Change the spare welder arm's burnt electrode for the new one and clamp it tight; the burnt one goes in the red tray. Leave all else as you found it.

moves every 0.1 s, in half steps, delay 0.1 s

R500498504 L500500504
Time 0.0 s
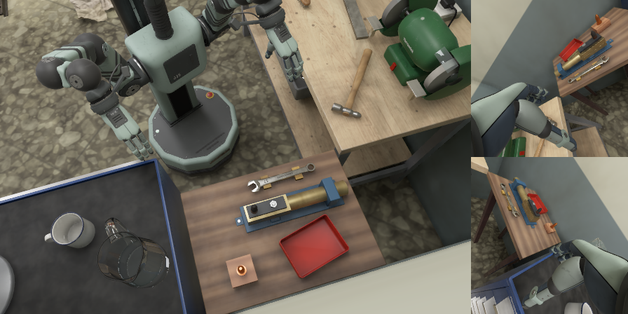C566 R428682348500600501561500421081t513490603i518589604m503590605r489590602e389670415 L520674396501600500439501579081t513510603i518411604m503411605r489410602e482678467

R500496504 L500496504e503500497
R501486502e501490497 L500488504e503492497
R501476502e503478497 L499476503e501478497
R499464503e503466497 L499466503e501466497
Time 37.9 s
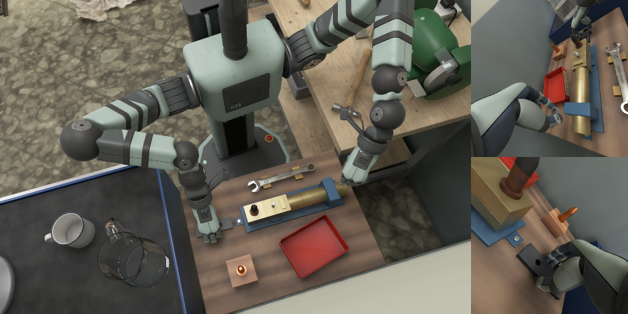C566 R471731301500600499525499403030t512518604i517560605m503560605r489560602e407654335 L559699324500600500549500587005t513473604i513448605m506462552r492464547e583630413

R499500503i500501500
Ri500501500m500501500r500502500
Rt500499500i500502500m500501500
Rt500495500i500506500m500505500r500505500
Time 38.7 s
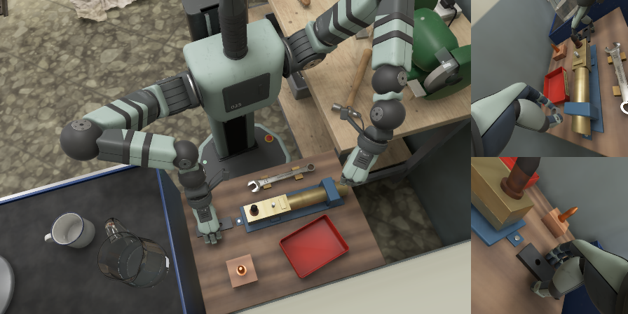C566 R471731301500600500525500403049t512508604i517571605m503568605r489569602e406654335 L559699324500600500548500587005t513473604i513448605m506462552r492464547e583631413

Rt500502500i501500500
Ri500497500m500501500
Rt501507500m500498500
Rt501516499i499493500m500495500
Rt502524496i499488499m500493499
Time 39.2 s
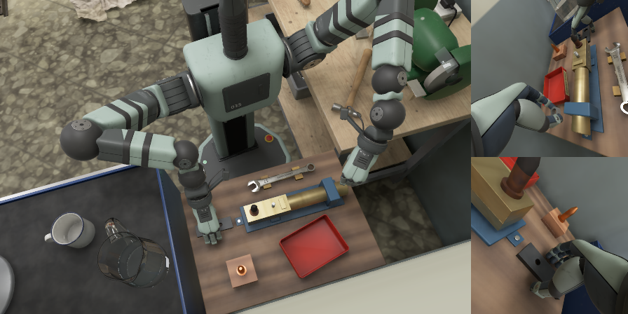C566 R471731302500600500525500403048t513510604i518571605m503569605r489570602e406654335 L559699324500600500548500587005t513473604i513448605m506462552r492464547e583631413

Rt501517497m500496499
R501484502t500507499m500493500r500490500
R501454502t499496501i500499500m500495500r500488500
R501430502t499494501i501501500m500497500
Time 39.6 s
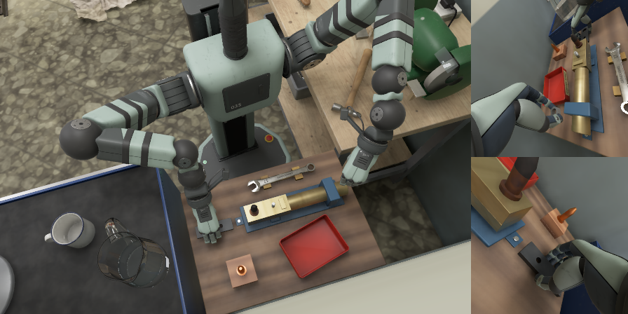C566 R471729301500600500525500403030t513521604i517564605m503564605r489565603e406654335 L559699323500600500548500587005t513473604i513448605m506462552r492464547e583631413

R499422503r500499500
R499426503t500496500i501500500m500502500r500505500
R501430502t500494500i500502500m500506500r500508500
R501444502t500493500i500504500m500507500r500508499
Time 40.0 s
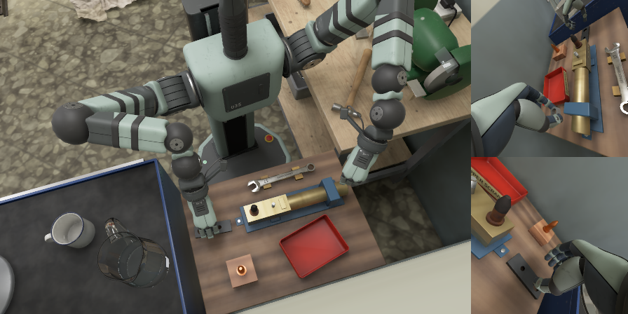C566 R471713302500600500525500403035t513516604i518565605m503563605r489563603e404648342 L559699324500600500548500587005t513473604i513448605m506462552r492464547e583630413

R501472502
hold
hold
R503472503t500499500
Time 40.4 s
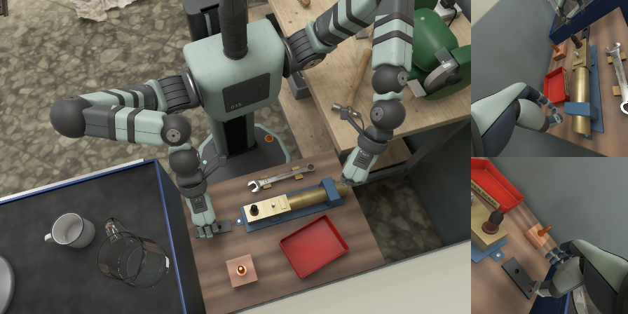C566 R471708301500600500525500403046t512510604i518569605m503569605r489569602e404645345 L559699324500600500548500587005t513473604i513448605m506462552r492464547e583631413

R513448505t500503500i500498500m500499500r501498500 Lt500490497i502512496
R543454513500496500500t500506500i500495500m500495500r501495500
R574476519500492500500
R594490523500492500500t500504500i500495500m500495500r500495500
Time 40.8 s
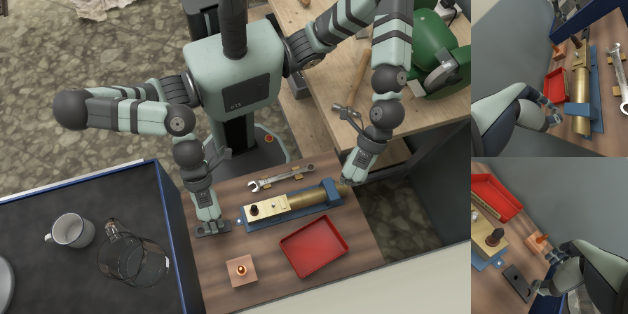C566 R478700303500600500527500404040t512513604i518566605m503566605r490566602e408641347 L559699324500600500549500587005t513473604i513448605m506462552r492464547e583631413

R600500523500492500500i500499500m500500501
R589510521500492500500t501510499i499495500m500498500
R568518520500494500500t500501500i500499500e563496480
R536514512499496498500t500507499i500495500m500496499e535502484
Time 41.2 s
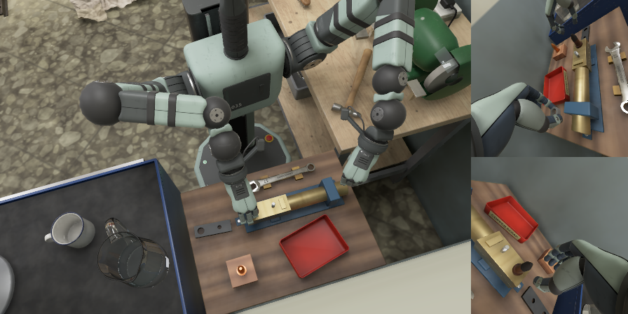C566 R498701308499600500533500406030t513520604i518561605m503563605r490563602e425634345 L560699324500600500548500587005t513473604i513448605m506462552r492464547e583631413

Rt500496500i500501500m500499500
hold
hold
hold
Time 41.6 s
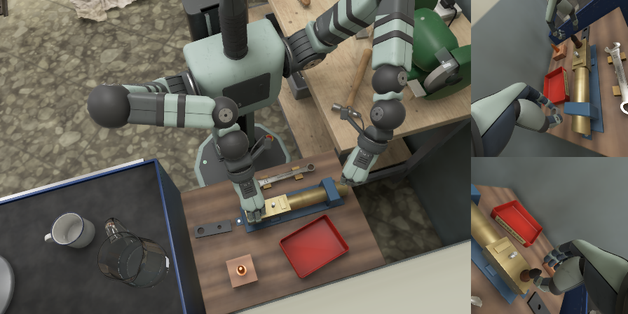C566 R501702309500600500534500406031t513518604i518561605m503562605r490563602e430634343 L559699324500600500549500587005t513473604i513448605m506462552r492464547e583630413

hold
R500500500
hold
hold
R498498501
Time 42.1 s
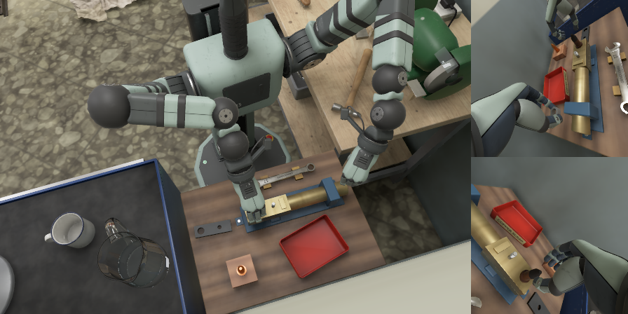C566 R501702308500600500534500406033t513517604i518562605m503562605r490563602e430634343 L559699324500600500548500587005t513473604i513448605m506462552r492464547e583630413

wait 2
R497510503
R498520505
R497524503
R497524503
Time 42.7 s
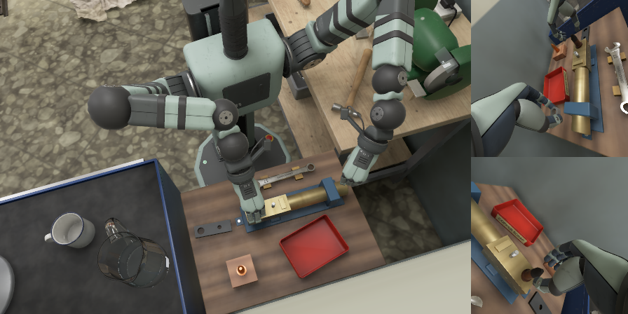C566 R501704309500600500534500406033t513517604i518562605m503562605r490563602e430634342 L559699324500600500548500587005t513473604i513448605m506462552r492464547e583630413

R497522503
R499520503
R498512501
hold
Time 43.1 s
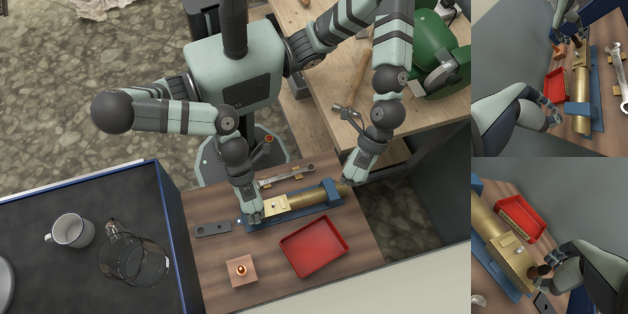C566 R501709309500600500534500406033t513517604i518562605m503562605r490563602e431636340 L559699324500600500548500587005t513473604i513448605m506462552r492464547e583630413

Lt502490497
R499498503t500501500i500499500m500499500r500499500
Rt500504500i500496500m500495500r500495500
Rt500508500i500492500m500492500r500492500
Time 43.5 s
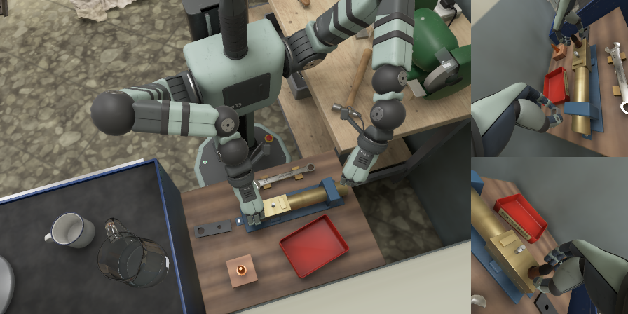C566 R500710309500600500534500406032t513517604i518562605m503561605r490562602e431636340 L559699324500600500548500587005t513473605i513448605m506462552r492464547e583630413

Rt500510500i500490500m500490500r500490500
Rt500509500i500495500m500495500r500496500
Rt500502500i500495500m500495500r500496500
Rt500499500i500499500m500499500r500495500
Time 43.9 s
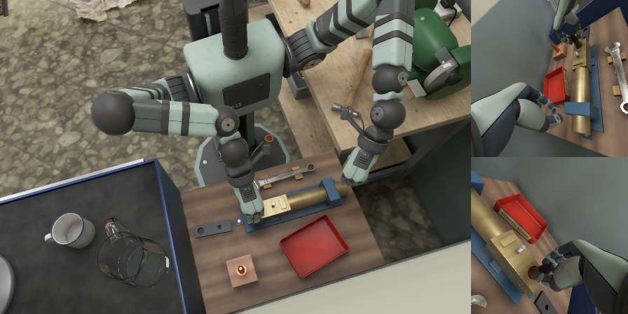C566 R501710309500600500534500406014t513526604i518553605m504552605r490553602e431636340 L559699324500600500548500587005t514473605i513448605m506462552r492464547e583630413

Rt500504498i500496498m500498499r500494500
Rt501511497i500494498
Rt501512496i500494498m500497498
Rt501512496i500493498r500499500
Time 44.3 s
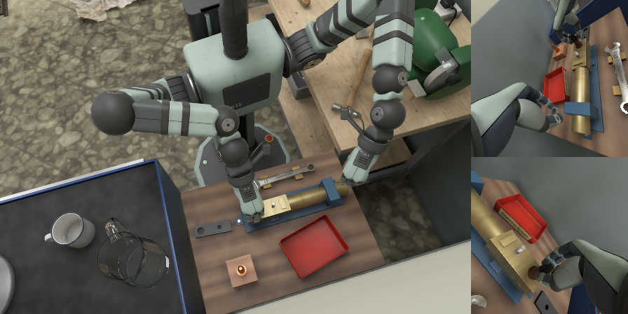C566 R501710309500600500534500406012t513526604i518551605m503551605r490548602e431636340 L559699324500600500548500587005t514473605i513448605m506462552r492464547e583630413

Ri499492498m500496499r500499500
hold
Rt501511497m500495499r500499500
Ri500491497r500499500
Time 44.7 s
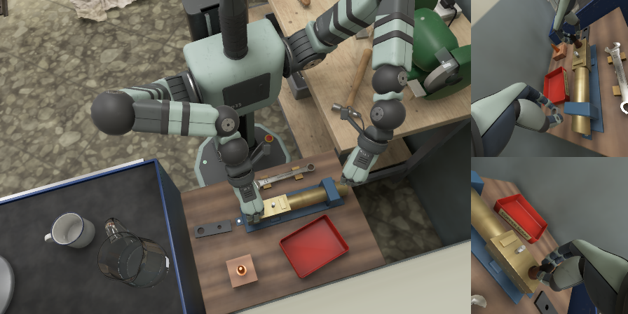C566 R501710309500600500534500406011t513527603i518551605m503550605r490546602e431636340 L559699324500600500548500587005t514473605i513448605m506462552r492464547e583630413

R499496503
R499482503t501514496m501495498r500498500
R498464501i499491497
R498450501
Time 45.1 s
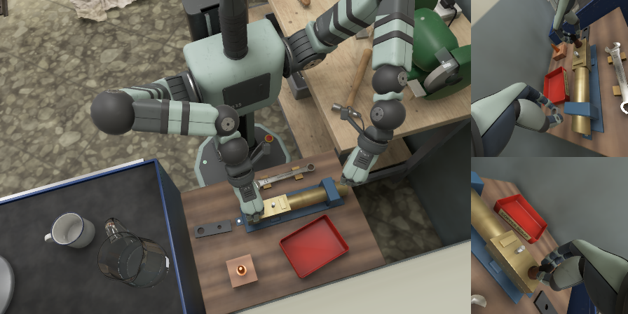C566 R501709309500600500534500406010t513527604i518551605m503550605r490545602e431635341 L559699324500600500548500587005t514473605i513448605m506462552r492464547e583630413

R501442502
R515444495502500495500
R531456486507498486500
R548476474511494475500 Lt500489497
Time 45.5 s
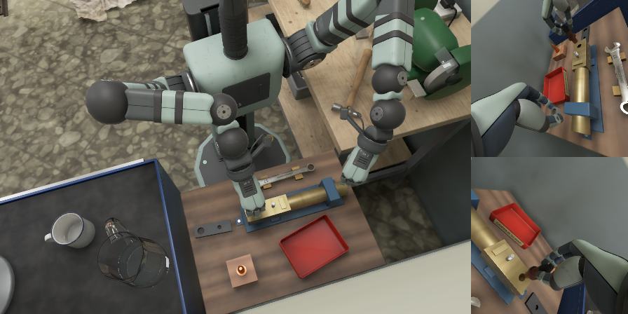C566 R502698308502600501534500406010t513527604i518551605m504550605r490544602e429633345 L559699324500600500549500587005t514473605i513448605m506462552r492464547e583630413

R561494466512492468500e500536456
R569502462513494466500
R569504464513494466500
R570502466513492466500
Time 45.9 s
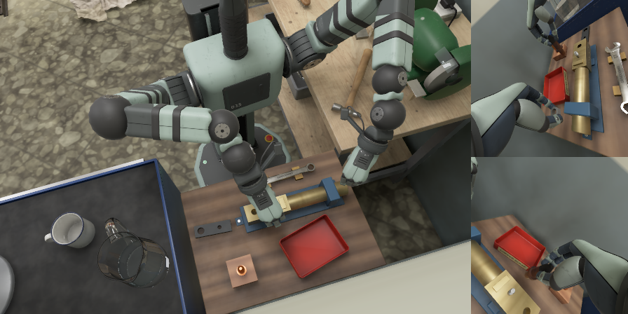C566 R515695302522597511538501408010t513527604i518551605m504550605r490544602e430639337 L559699324500600500548500587005t513473605i513449605m506462552r492464547e583630413

R570502466513492466500
R569504464513494466500
R568506465513494466500
R556520473512494473500
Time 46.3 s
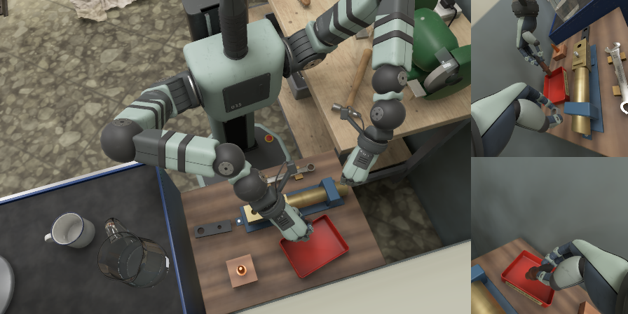C566 R534696293547585524544501410010t513527604i518551605m504550605r490544602e435650327 L559699324500600500548500587005t513473605i513449605m506462552r492464547e583630413

R542538481508496479500
R523560492503498488500
R506572499
R497550503
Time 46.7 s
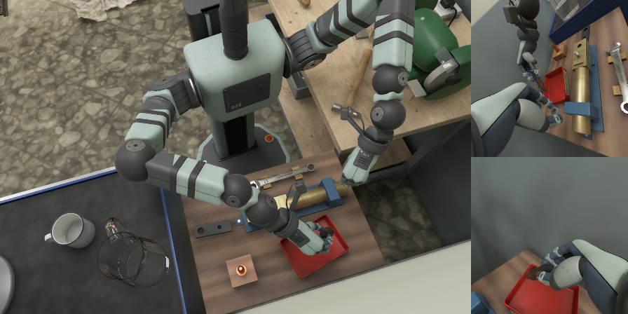C566 R542704289557577529546500411010t513527604i518551605m504550605r490544602e437658322 L559699324500600500548500587005t513473605i513449605m506462552r492464547e583630413

R496516502
hold
hold
R499518503e500522491
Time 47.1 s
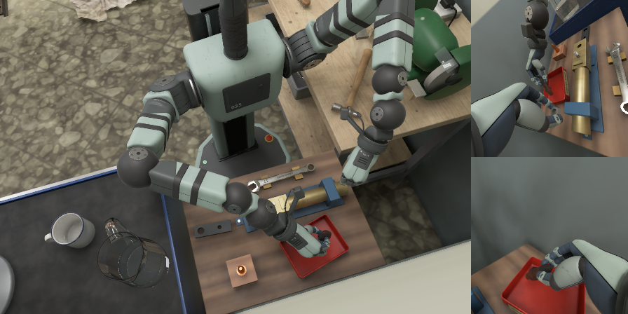C566 R542711289557577529546500411010t513527604i518551605m504550605r490544602e437661321 L559699324500600500549500587005t513473605i513449605m506462552r492464547e583630413

R498540501e499532487
R496546500e501528488
R496540500e500524491
R492530501e499518494
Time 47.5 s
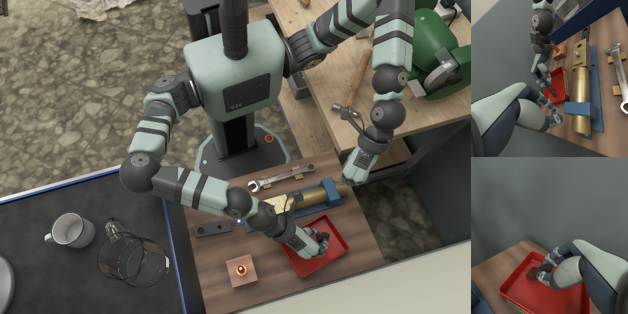C566 R542718289557577529546500411010t513527604i518551605m504550605r490544602e437666319 L559699324500600500548500587005t513473605i513449605m506462552r492464547e583630413

R489520500
R488518499
R489520496
R489518496
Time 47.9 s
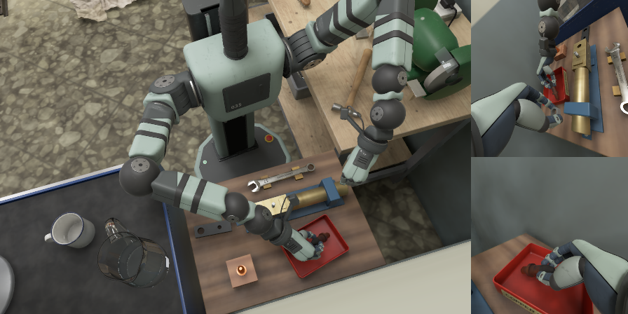C566 R540723289557577529546500411010t513527604i518550605m504550606r490544602e436669318 L559699324500600500549500587005t513473605i513449605m506462552r492464547e583630413

R490518498t502511497i499493498m500495498
R494512501t501504499i500498499m500498499
Rt499500500i500501500m500500499
Rt499500500m500501500r500501500
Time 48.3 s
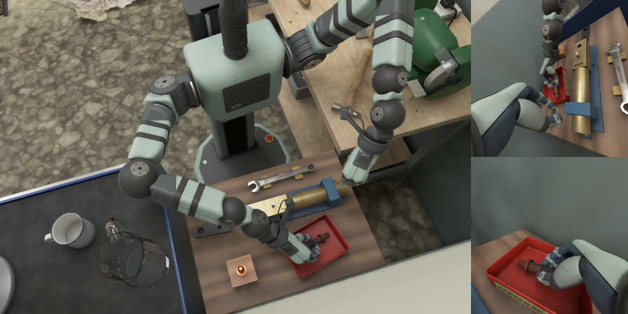C566 R538727287557577529546500411011t514526604i518550605m503551606r490544602e435670317 L559699324500600500548500587005t513473605i513449605m506462552r492464547e583630413

Rt499500500i500501500r500502500
Rt500499500i500501500m500501500
Rt500497499i500503500m500503499r500504500
R498496501t500493499i500507500m500508499r500505500
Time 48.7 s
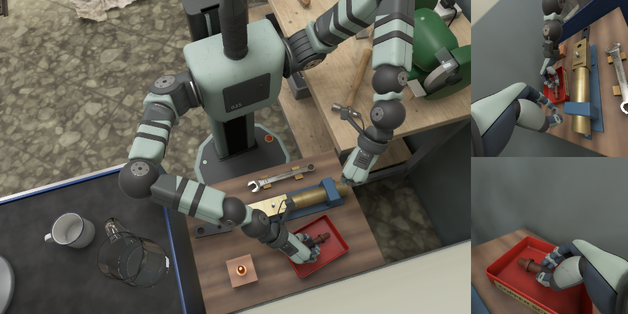C566 R538727288557577529546500411015t513525605i518552605m503553606r490546602e435671317 L559699324500600500548500587005t513473605i513449605m506462552r492464547e583630413

Rt500493500i500508500m500508499r500512500
Rr500510500
Rm500502500r500510500
hold
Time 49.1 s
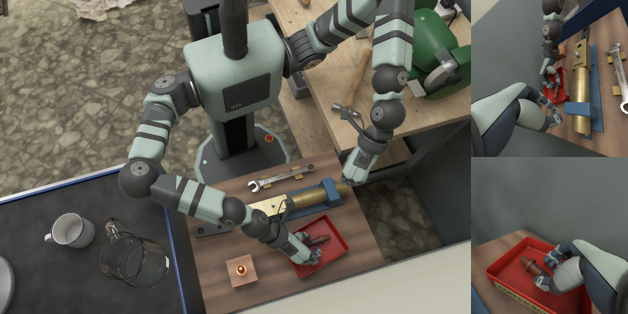C566 R538727287557577529546500411029t513518604i518560605m503560605r490556602e435670317 L559699324500600500549500587005t513473605i513449605m506462552r492464547e583630413

hold
hold
hold
R499470503
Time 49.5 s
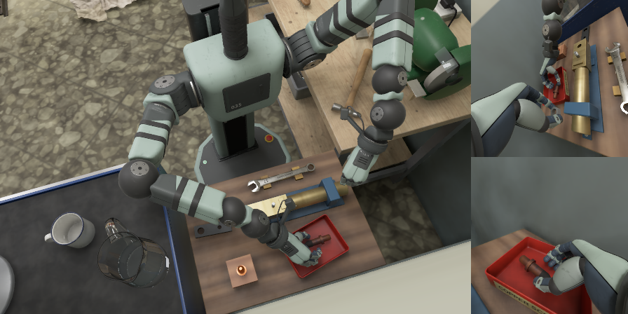C566 R538727287557577529546500411031t513517604i518560605m503561605r490561602e435670317 L559699324500600500548500587005t513473605i513449605m506462552r492464547e583630413

R499442503
R499428503
R499428503
R499430503
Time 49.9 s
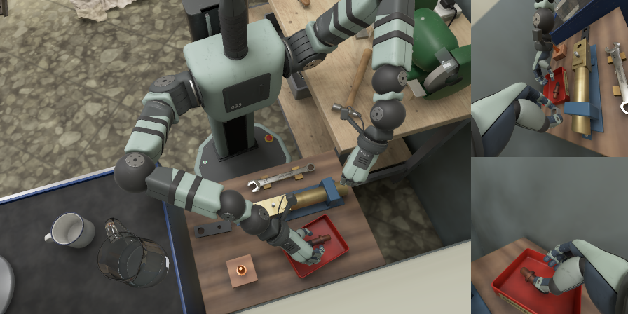C566 R538715287557577529546499411031t513517604i518560605m503561605r490561602e434665319 L559699324500600500549500587005t513473605i513449605m506462552r492464547e583630413

R498434501
R488442497498500505500
R470452492496500511500t500499500i500501500m500501500r500501500
R447470484491500519500
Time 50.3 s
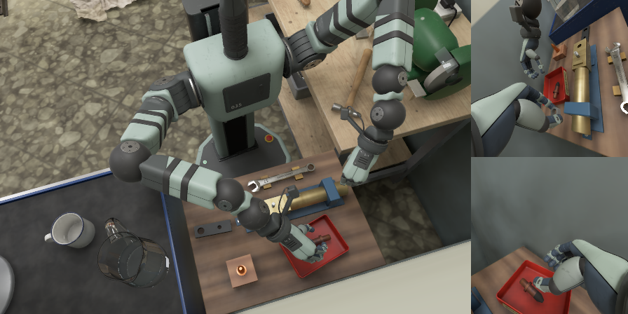C566 R537702287555579529546500411031t513517604i518561605m503561605r490562602e434658323 L559699324500600500548500587005t513473605i513449605m506462552r492464547e583630413

R428486478486500526500
R419494475484500532500e482476519
R417498476484502532500
R419498475484502532500
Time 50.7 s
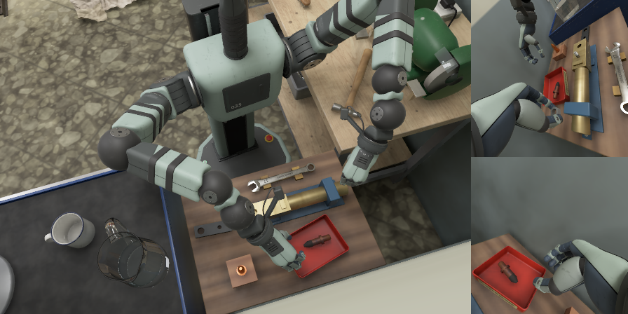C566 R521700281538590520546500411033t512517604i518561605m503562605r490562602e430651327 L559699324500600500549500587005t513473605i513449605m506462552r492464547e583630413

R419496475484502533500
R419496475486500533500
R420498475485500531500
R427504478485502529500 Lt502489497
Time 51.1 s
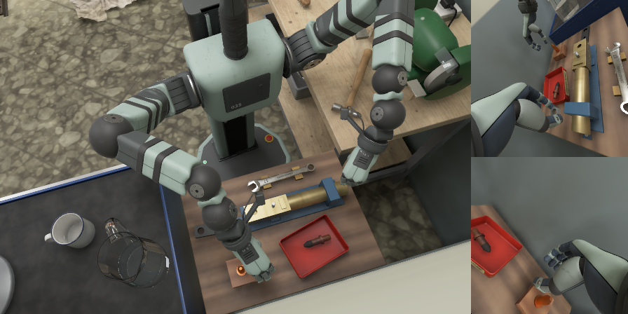C566 R503699275516598508546500411033t512517604i518561605m503562605r490562602e427645332 L559699324500600500548500587005t513473605i513449605m506462552r492464547e583630413

R437514482487502525500
R460534489492500517500
R482548495
R494534501499500503500
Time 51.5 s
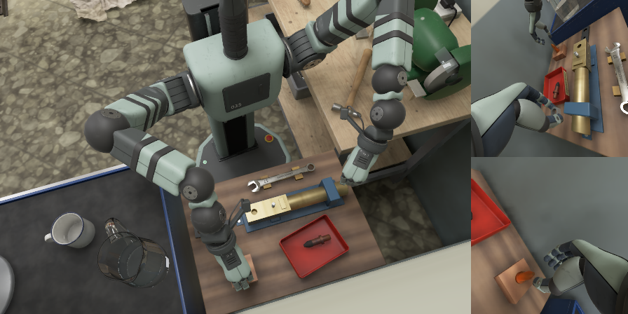C566 R491705271500600500545500411033t512516604i518561605m503562605r490562602e425644334 L559699324500600500549500587005t514473605i513449605m506462552r492464547e583630413

hold
hold
R502498504
R501500502
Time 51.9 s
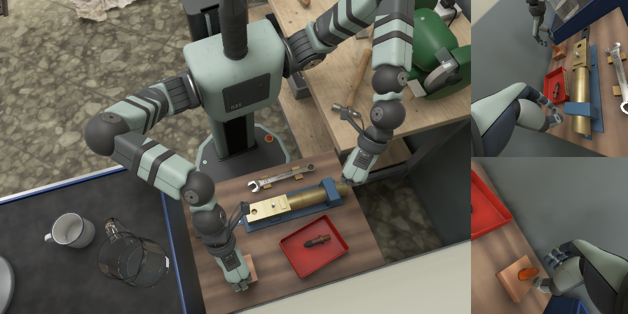C566 R490708271500600500545500411033t512516604i518561605m503562605r490562602e425645333 L559699324500600500549500587005t514473605i513449605m506462552r492464547e583630413

R502512504
R503522507
R503526507
R502524504e499518487
